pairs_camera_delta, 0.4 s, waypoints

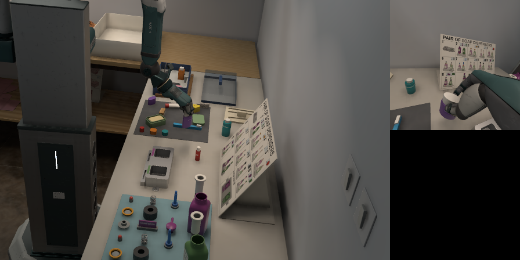R -29 -71 1816, 23 61 76, 74 40 -54, 6, tips 15 32 124, 15 61 125, 7 45 63. Base. Camera 1026, 10 -86 -51

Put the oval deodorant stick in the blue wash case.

position x=+0 y=+0 z=+0 grip=-6 thumb thumb_x=+1 thumb_y=+14 thumb_z=-4 index index_x=+2 index_y=-12 index_z=-4 middle middle_x=+0 middle_y=+0 middle_z=+0 | base forward=+10 left=+0 turn_left=-0.2
